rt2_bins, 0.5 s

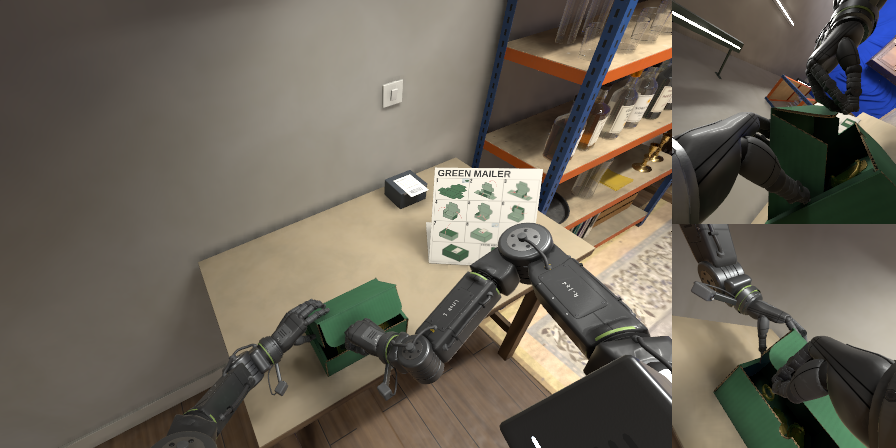R 474 20 906, 39 15 -91, 85 32 42, 0, tips 13 34 104, 18 42 106, 4 40 105, -10 39 100, -23 44 92. L 568 59 902, 19 -79 -59, -14 57 -81, 71, tips 12 1 105, 18 -82 105, 4 -84 105, -11 -85 103, -23 -83 88. Base. Camera 106 198 1672, 66 -31 -68, -48 -87 -8

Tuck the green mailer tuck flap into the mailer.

0 133 136 137 142 90 139 255 127 125 128 129 132 129 128 132 129 128 130 128 128 129 128 128 128 128 128 128 128 2 129 130 127 128 127 128 128 128 128 128 128 128 128 128 128 128 128 128
